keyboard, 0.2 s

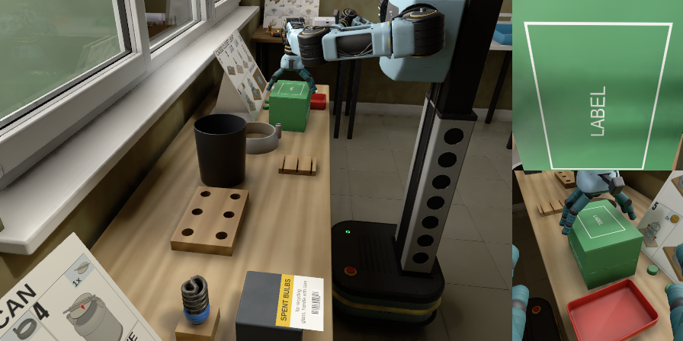R 279 374 1644, -53 30 -79, -83 0 56, 112, tips 19 -66 131, 19 66 131, -19 66 131, -19 -66 131. L 130 489 1426, 0 100 0, 98 0 -22, 112, tips 18 84 120, 19 -83 121, -19 -82 121, -19 82 121. Base. Camera 1373, 0 51 86, 100 0 0

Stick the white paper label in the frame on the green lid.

L> r19
